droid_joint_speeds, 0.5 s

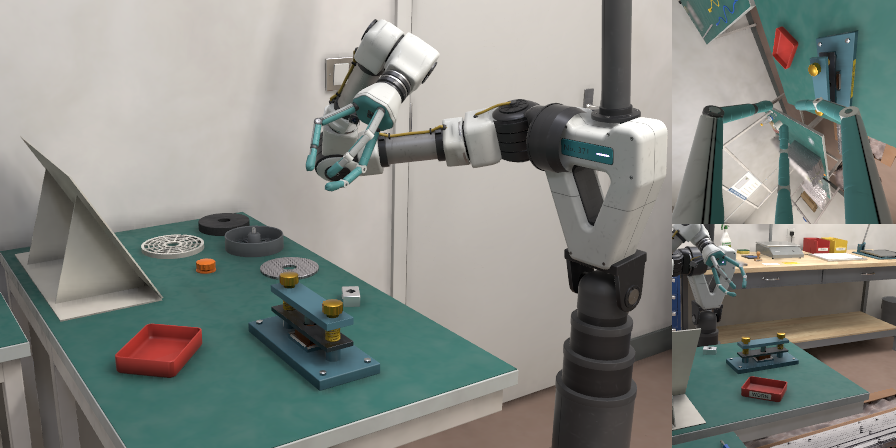R joints 78 47 -27 128 -120 102 99, 585 -150 275, 80 18 -57, -49 75 -45, 40, tips 0 -26 199, 23 13 200, -23 13 200. Torso joints 254. Camera 1344 970 607, -55 -78 -30, -82 57 -1

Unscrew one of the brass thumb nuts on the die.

[0.02, 0.02, -0.10, -0.13, 0.13, -0.04, 0.65, 0.77, 0.000, 0.000, 0.000, 0.000, 0.000, 0.000, 0.000, 0.000, 0.000, 0.003]
